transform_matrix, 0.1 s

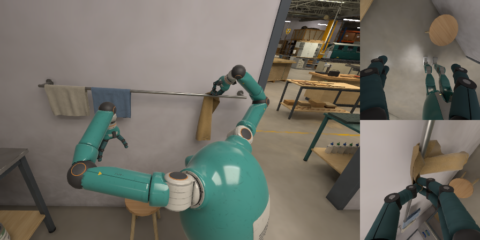R 316 -382 1348, 69 -27 -67, -63 23 -74, 0, tips 0 -4 145, 12 3 146, -12 3 147. L 482 242 1096, 0 0 -100, 0 -100 0, 126, tips 0 75 145, 12 -74 147, -12 -74 147. Camera -220 548 1651, 59 -68 -45, -73 -68 7
right matrix: -0.356 -0.632 0.688 0.316 -0.934 0.231 -0.271 -0.382 0.012 -0.740 -0.673 1.348; gripper: 0.000; thumb: 0.000 -0.004 0.145; index: 0.012 0.003 0.146; middle: -0.012 0.003 0.147
left matrix: 1.000 0.001 0.000 0.482 0.001 -1.000 0.001 0.242 0.000 -0.001 -1.000 1.096; gripper: 0.126; thumb: 0.000 0.075 0.145; index: 0.012 -0.074 0.147; middle: -0.012 -0.074 0.147

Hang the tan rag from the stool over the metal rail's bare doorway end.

right matrix: -0.346 -0.728 0.591 0.311 -0.938 0.260 -0.230 -0.376 0.014 -0.634 -0.773 1.300; thumb: 0.000 0.022 0.128; index: 0.012 -0.018 0.134; middle: -0.012 -0.020 0.134
